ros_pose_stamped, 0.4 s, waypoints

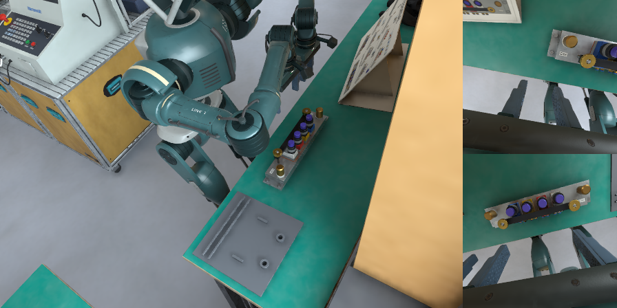R 312 40 233, 0 0 -100, -11 -99 0, 100. L 295 240 167, 0 0 -100, -11 -99 0, 40. Base. Camera 670 -676 961, -43 48 -76, 86 49 -17
right_pose: {position: {x: 0.3124, y: 0.0395, z: 0.2327}, orientation: {x: 0.999, y: -0.054, z: 0.001, w: 0.000}}
right_gripper: {position: 0.1004}
left_pose: {position: {x: 0.2953, y: 0.2396, z: 0.1668}, orientation: {x: -0.998, y: 0.055, z: -0.001, w: 0.002}}
left_gripper: {position: 0.0397}
base: {forward: 0.0000, left: 0.0000, turn_left: 0.000}

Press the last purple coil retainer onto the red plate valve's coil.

finished: true
